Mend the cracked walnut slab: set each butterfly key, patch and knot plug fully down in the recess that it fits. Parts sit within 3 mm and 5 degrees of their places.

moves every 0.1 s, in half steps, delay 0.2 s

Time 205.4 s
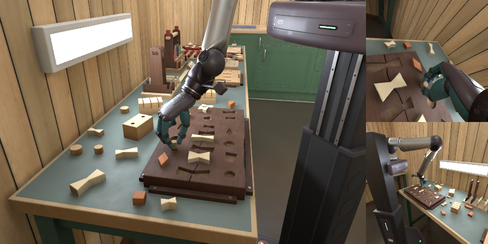C526 R494592411499600498408498460011t515535623i524561625m506559624r490543556l478542551e540476480

hold
hold
R500502498
R500504498
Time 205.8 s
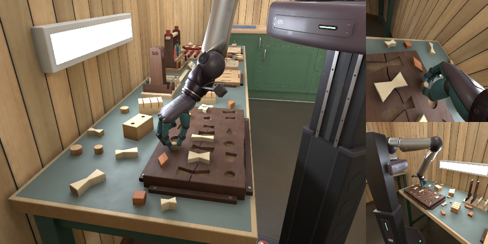C526 R494594411499600498408498460010t514535624i523560625m506559625r490543556l478542551e540477481

hold
Rt501508498i499495499m500496499
Rt500503500i500498500m500499500
Rt500499500i500501500m500501500
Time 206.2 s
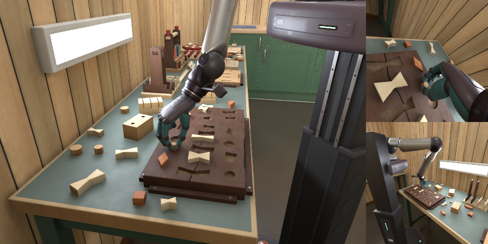C526 R494594411499600498408498460010t514535624i524560625m506559625r490543556l478542551e540477480

Rt500497500i500503500m500503500
R502500500t500495500i500505500m500505500
Rt500496500m500504500
Rt500497500m500503500r500500503l500499503
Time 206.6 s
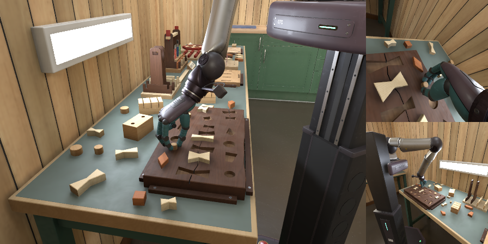C526 R494594411499600498408498460014t514533624i524562625m506561625r490543556l478542551e540477480

hold
R500500498t501498500m500501500r500499502l501499502
Rr500499501
Rt501496500i500501500m500502500r500499502l500500501
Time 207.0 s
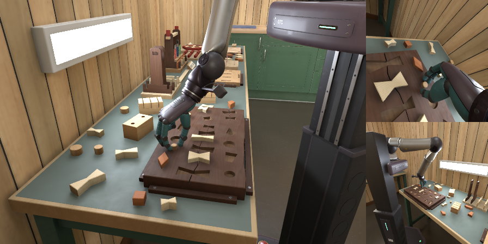C526 R494594411499600498408498460022t514529624i524566625m506565625r490542558l478541553e540477480

Rt501496500i500502500r500500503l500499504
R500496500r500500504
R492486500500506500500t501497500l501499504
R475474502500512500500t500493500i500506500m500507500
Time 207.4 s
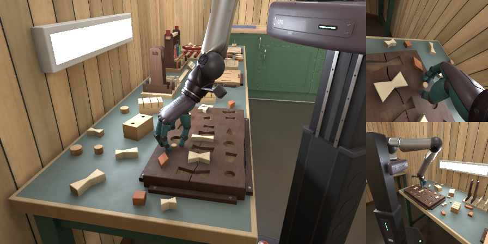C526 R494594411499600498408498460027t515526624i524567625m506567625r490541561l478540556e540477480

R441468505500522500500t500490500i500511500m500511500r500500502
R409472510500532500500t500492500l500500501e444472467
R381480513502540500500t500496500i500505500e427476454
R367486513502542500500r500499501e421482447
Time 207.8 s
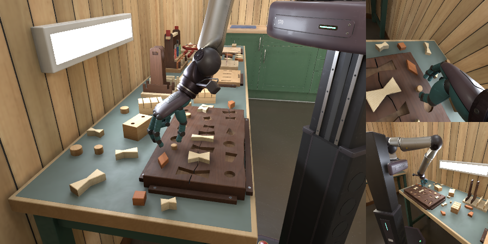C526 R489591411499600498406498467043t515517624i524576626m506576625r490541564l479539559e537474479

R362490514502542500500e418484440
R360492514500542500500r500499501e417486431
R360494515500542500500e418490425
R360496515500542500500e420494419
